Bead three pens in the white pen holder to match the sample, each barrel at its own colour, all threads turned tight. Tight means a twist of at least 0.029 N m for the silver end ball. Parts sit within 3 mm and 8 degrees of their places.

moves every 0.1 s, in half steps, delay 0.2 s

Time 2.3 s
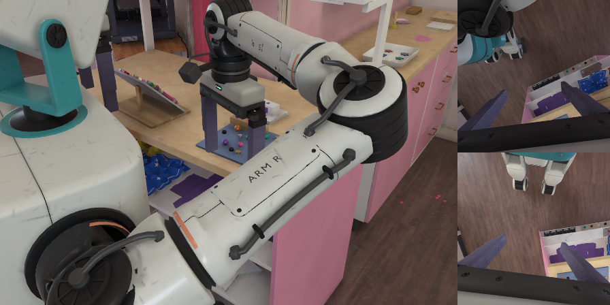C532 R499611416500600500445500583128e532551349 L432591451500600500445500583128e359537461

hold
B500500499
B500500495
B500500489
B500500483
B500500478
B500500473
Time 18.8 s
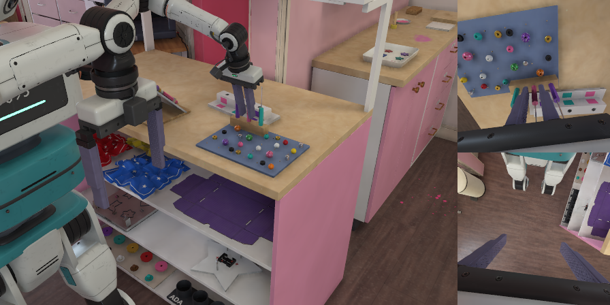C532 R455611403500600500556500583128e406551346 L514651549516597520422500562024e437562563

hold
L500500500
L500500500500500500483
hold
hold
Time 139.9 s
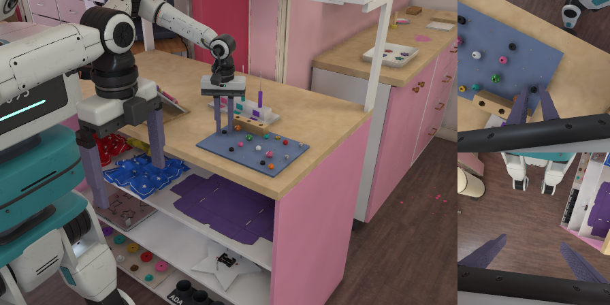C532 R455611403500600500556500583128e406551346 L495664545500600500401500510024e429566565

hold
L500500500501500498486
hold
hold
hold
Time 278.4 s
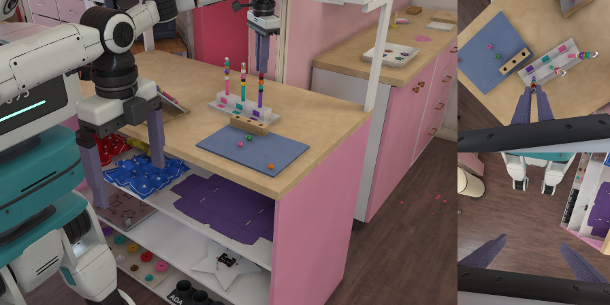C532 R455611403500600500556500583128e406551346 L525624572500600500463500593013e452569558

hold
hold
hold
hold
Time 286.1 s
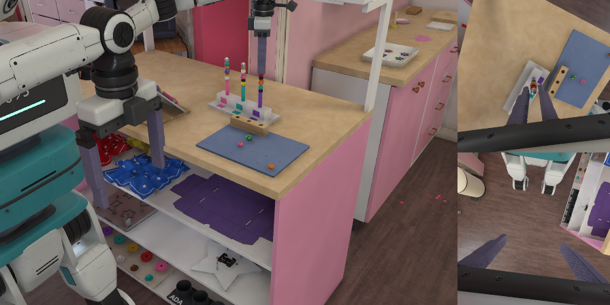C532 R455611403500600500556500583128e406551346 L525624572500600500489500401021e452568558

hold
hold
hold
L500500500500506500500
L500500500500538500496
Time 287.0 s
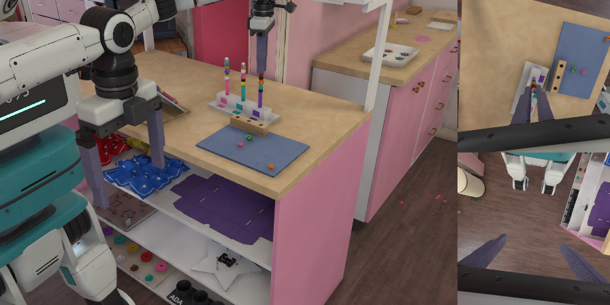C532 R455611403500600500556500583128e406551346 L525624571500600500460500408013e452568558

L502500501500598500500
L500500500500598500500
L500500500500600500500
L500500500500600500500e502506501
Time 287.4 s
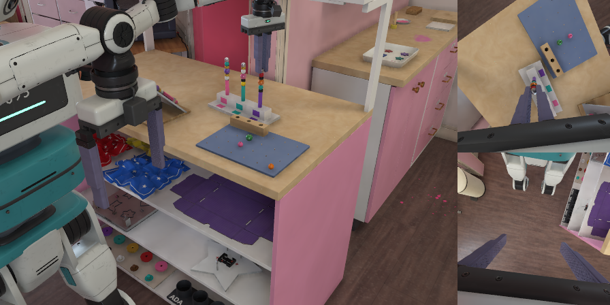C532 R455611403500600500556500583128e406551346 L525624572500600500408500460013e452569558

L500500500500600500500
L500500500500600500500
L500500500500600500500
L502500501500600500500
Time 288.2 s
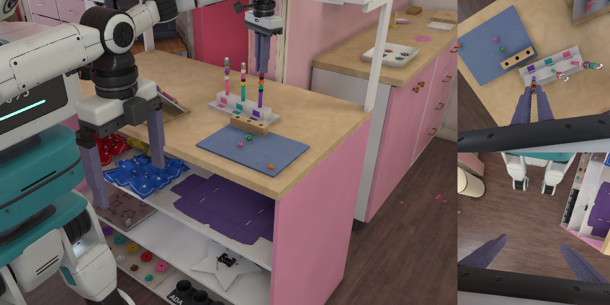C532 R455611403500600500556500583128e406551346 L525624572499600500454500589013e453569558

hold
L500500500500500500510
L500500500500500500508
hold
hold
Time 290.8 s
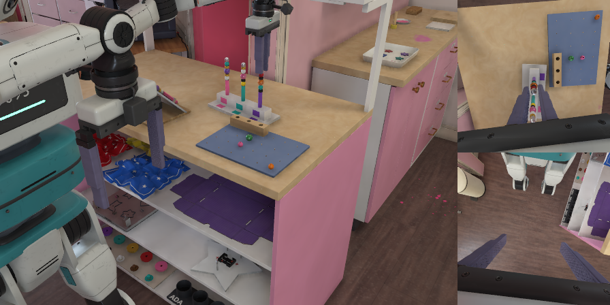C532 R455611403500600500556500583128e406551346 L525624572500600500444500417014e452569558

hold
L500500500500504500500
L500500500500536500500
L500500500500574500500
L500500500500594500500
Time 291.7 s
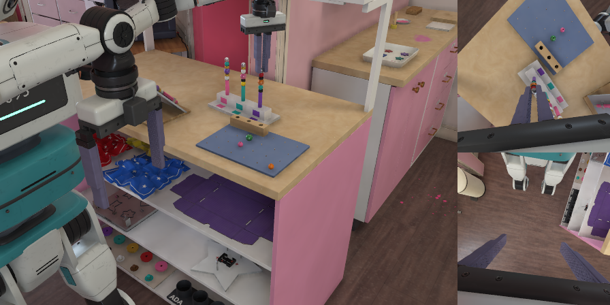C532 R455611403500600500556500583128e406551346 L525624571500600500403500477012e452568558

L502500501500592500500
L502500501501560498500
L500500500501524498500
hold
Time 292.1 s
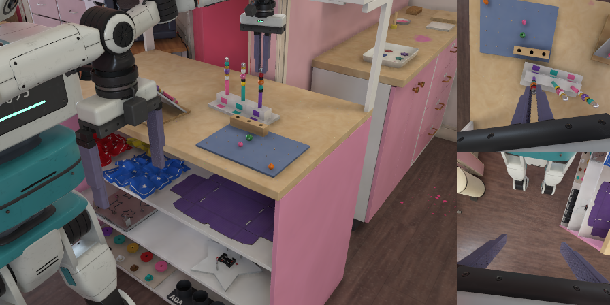C532 R455611403500600500556500583128e406551346 L525624572500600500410500543012e453569558

hold
L502500501500478500500
L502500501500460500500
L500500500500470500500
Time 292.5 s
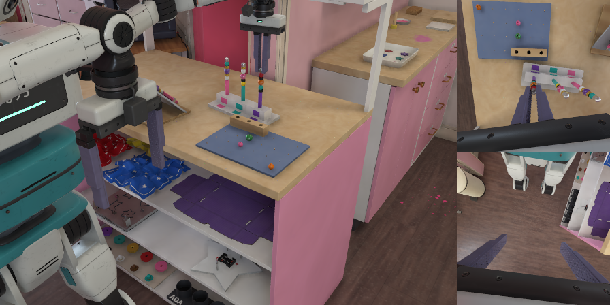C532 R455611403500600500556500583128e406551346 L525624572500600500411500546012e452569558

hold
hold
L500500500500546500500
L500500500500584500500
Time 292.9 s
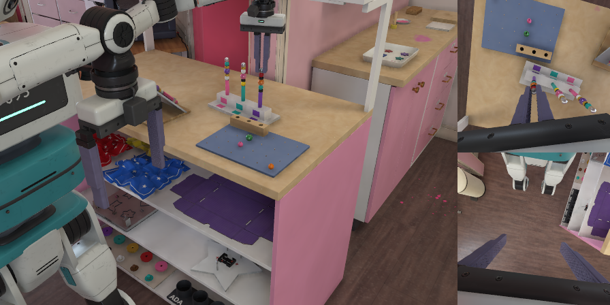C532 R455611403500600500556500583128e406551346 L525624572500600500404500529012e452569558

L500500500500562500500
L500500500500522500500
hold
hold
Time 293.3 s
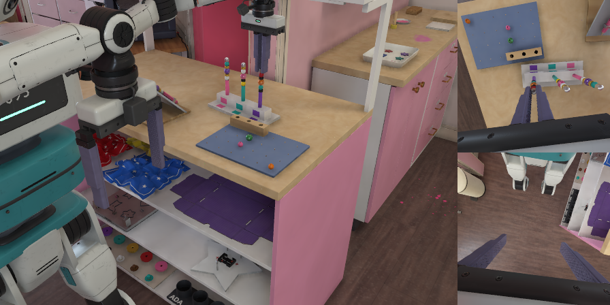C532 R455611403500600500556500583128e406551346 L525624572500600500424500565012e452569558

L502500501500476500500
L502500501500456500500
L500500500500468500500
hold
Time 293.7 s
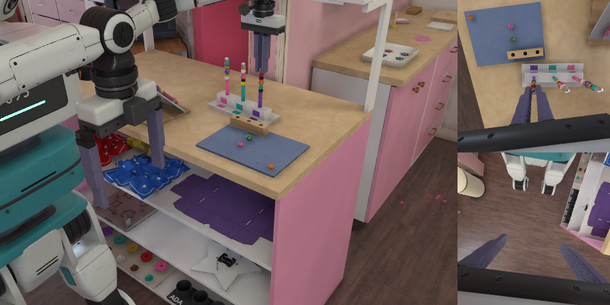C532 R455611403500600500556500583128e406551346 L525624572500600500417500556012e452569558

L500500500500498500500
hold
L501500498500500500528
hold
hold
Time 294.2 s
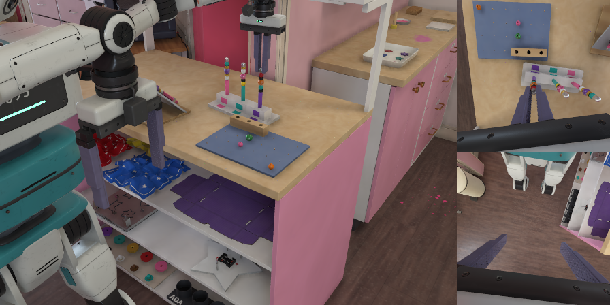C532 R455611403500600500556500583128e406551346 L525624572500600500412500547012e452569558

L500500500
hold
hold
L500496500
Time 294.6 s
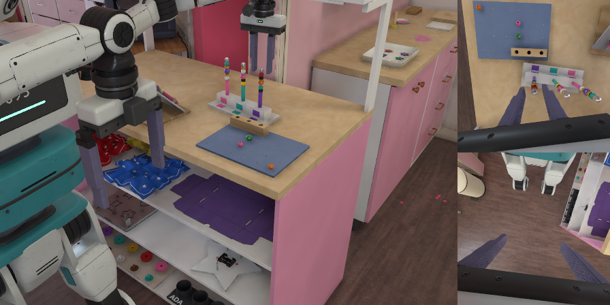C532 R455611403500600500556500583128e406551346 L525624572500600500412500548040e452569558

L500482500e506506499
L497468500500502500500e508506499
L491454498500514500500
L484448498500526500500
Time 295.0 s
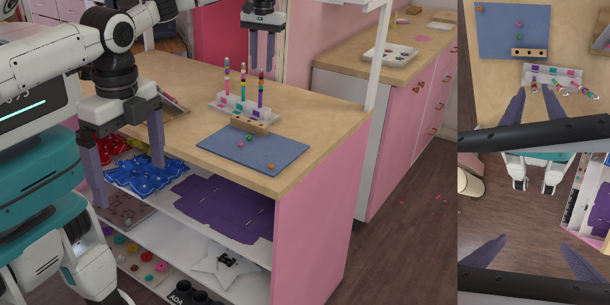C532 R455611403500600500556500583128e406551346 L525622572500600500412500548040e453569558

L480448497500532500500e484470501
L480454497500534500500e480460500
L482462496500530500500e483466499
L485472496500524500500e483470499
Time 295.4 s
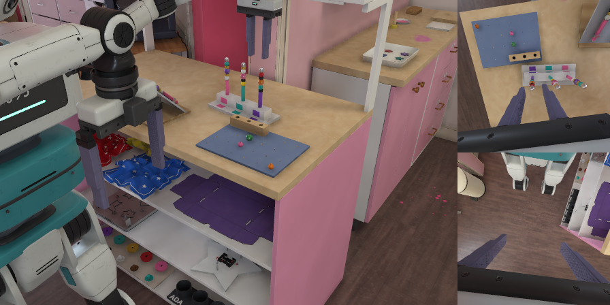C532 R455611403500600500556500583128e406551346 L521611571500600500423500564040e451566558

L491486498500514500500
hold
hold
hold
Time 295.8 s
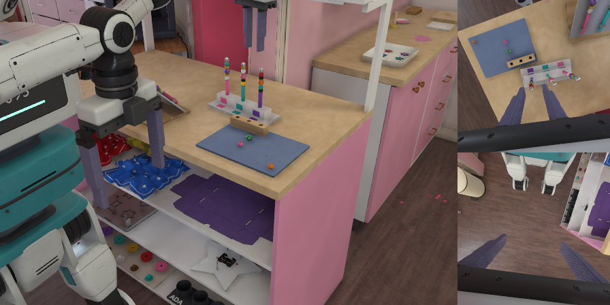C532 R455611403500600500556500583128e406551346 L519606571500600500434500575040e448560558

L502504501500488500488e500492497
L504508501500474500500e496484495
L504510501500466500500
L504510501500464500500
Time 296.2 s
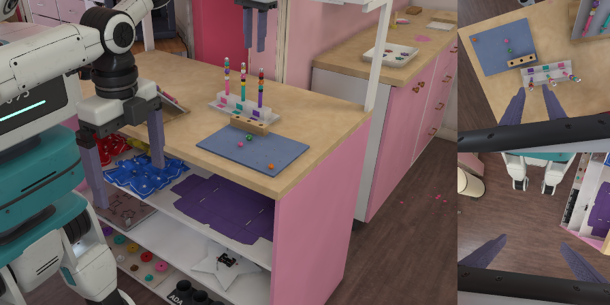C532 R455611403500600500556500583128e406551346 L519606571500600500429500570040e448559558

L504510501500466500500
L504510501500466500500
L503508500500466500500
L503508500500466500500
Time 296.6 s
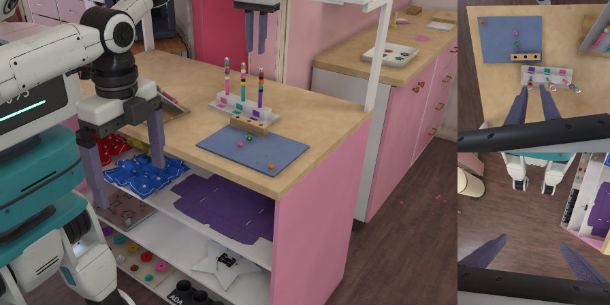C532 R455611403500600500556500583128e406551346 L520609571500600500413500549028e448558557

L504508501500466500500
L504510501500466500500
L504510501500464500500
L504508501500464500500
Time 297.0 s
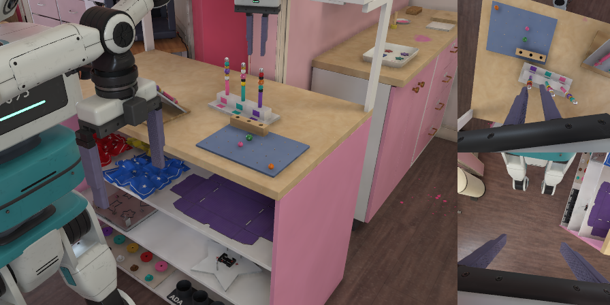C532 R455611403500600500556500583128e406551346 L521610571500600500403500525028e449558557

L504508501500466500500
L504510501501466498500
L504510501501466498500
L504508501498466499500
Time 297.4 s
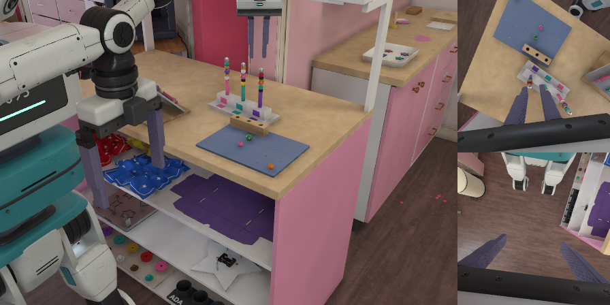C532 R455611403500600500556500583128e406551346 L522613571499600500400499498028e450558557

L504508501498464499500
L504508501500466500500
L504508501500466500500
L504508501500466500500
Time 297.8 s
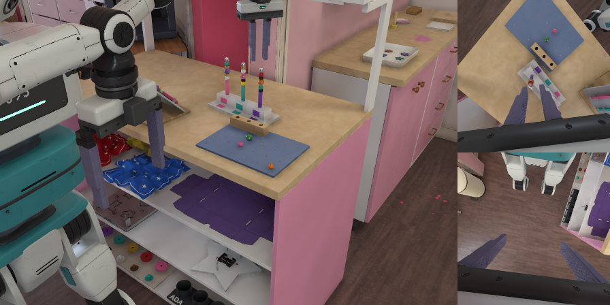C532 R455611403500600500556500583128e406551346 L523615571500600500404500471028e450558557

L504508501500466500500
L504510501500466500500
L506510502500466500500
L507510501500470500500
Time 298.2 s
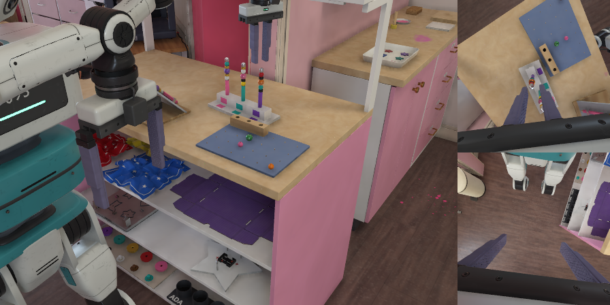C532 R455611403500600500556500583128e406551346 L524616572500600500415500447028e451559556

L503506500500482500500
hold
L500498500
hold
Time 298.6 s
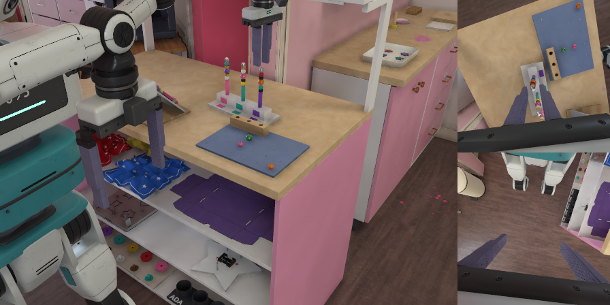C532 R455611403500600500556500583128e406551346 L525618572500600500426500433028e452559556

hold
L500514500
L500526500
L500530500
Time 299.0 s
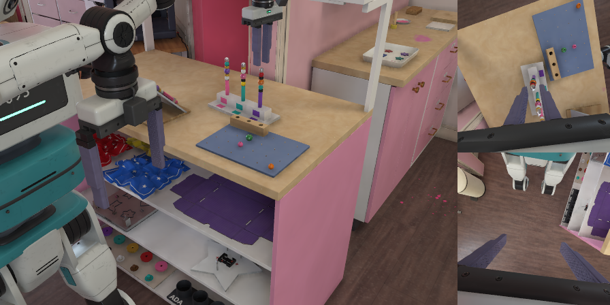C532 R455611403500600500556500583128e406551346 L525618572500600500426500433028e452559556

L500528500
L500516500
hold
hold
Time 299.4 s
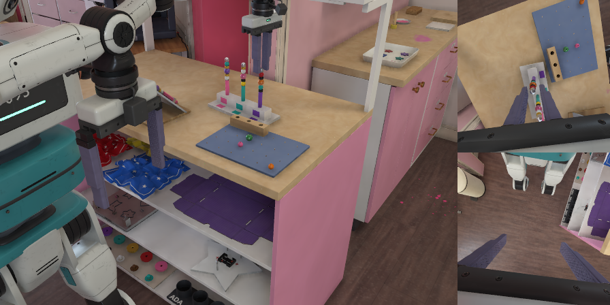C532 R455611403500600500556500583128e406551346 L525624572500600500426500433028e451560556

L500500500500500500472
L500500500
hold
hold
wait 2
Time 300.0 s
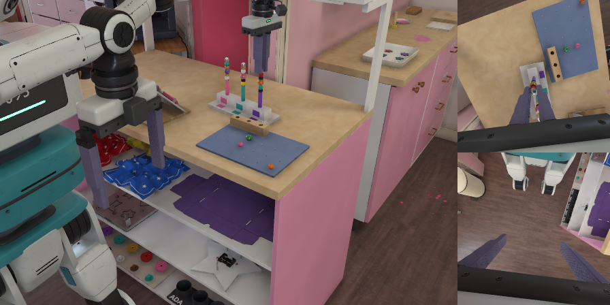C532 R455611403500600500556500583128e406551346 L525625572500600500426500433013e451560556

L500500500500504500500
L500500500500516500500
L500500500500528500500
L500500500500522500500
hold
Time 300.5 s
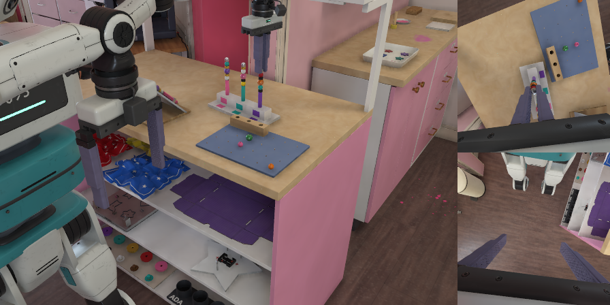C532 R455611403500600500556500583128e406551346 L525625572500600500422500437012e451560556

hold
L500500500500484500500
L500500500500472500500
L500500500500480500500
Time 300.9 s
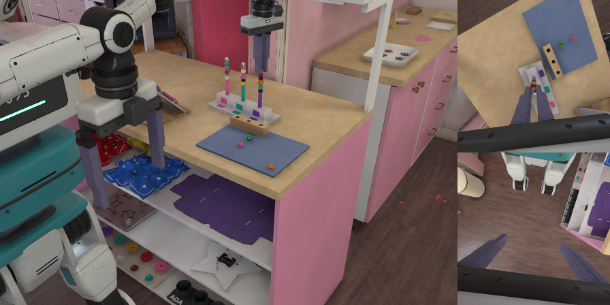C532 R455611403500600500556500583128e406551346 L525625572500600500417500445012e451561557

hold
hold
L500500500500500500527
hold
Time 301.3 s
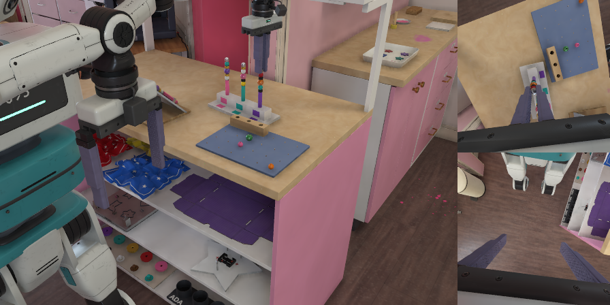C532 R455611403500600500556500583128e406551346 L525625572500600500425500434012e451560556

hold
hold
hold
hold
L500496500
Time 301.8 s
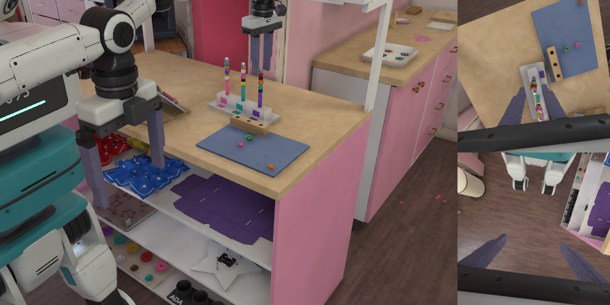C532 R455611403500600500556500583128e406551346 L525625572500600500425500434039e451560556

L500482500
L494466501e497496500
L474460508e477486507
L452460516
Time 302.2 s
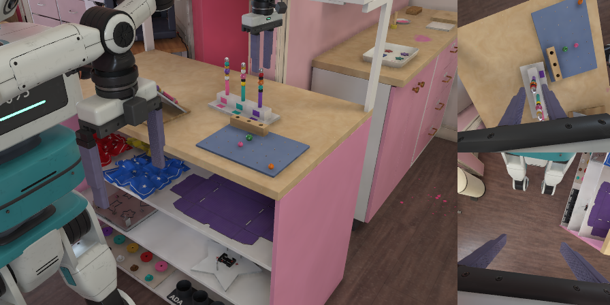C532 R455611403500600500556500583128e406551346 L524622572500600500425500434039e451560556

L430452522
L419446523
L432452518
L456468511
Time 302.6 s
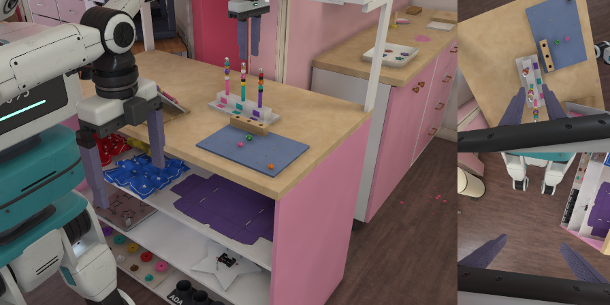C532 R455611403500600500556500583128e406551346 L513612575500600500425500434039e442554558

L481484505
hold
hold
hold
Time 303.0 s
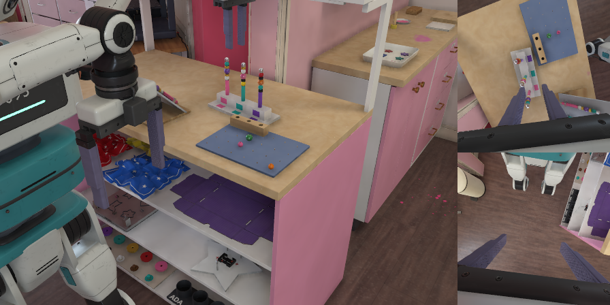C532 R455611403500600500556500583128e406551346 L505606578500600500425500434039e432550559

hold
hold
hold
hold
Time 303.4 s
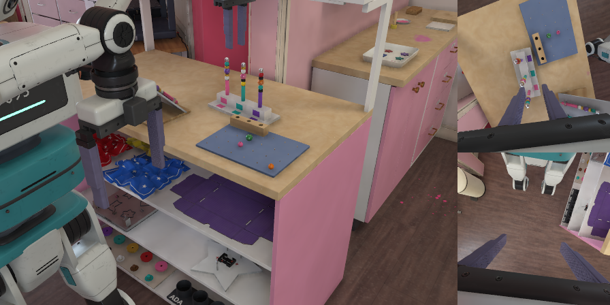C532 R455611403500600500556500583128e406551346 L505606578500600500425500434039e433550559

hold
hold
hold
hold
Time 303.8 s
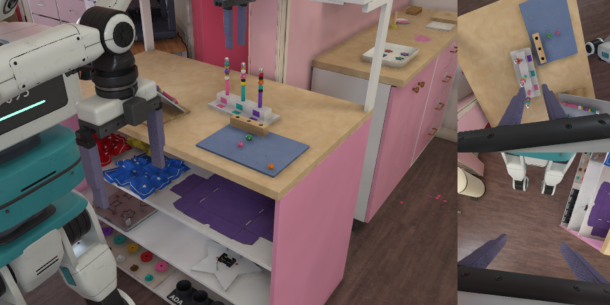C532 R455611403500600500556500583128e406551346 L505606578500600500425500434039e433550559

done
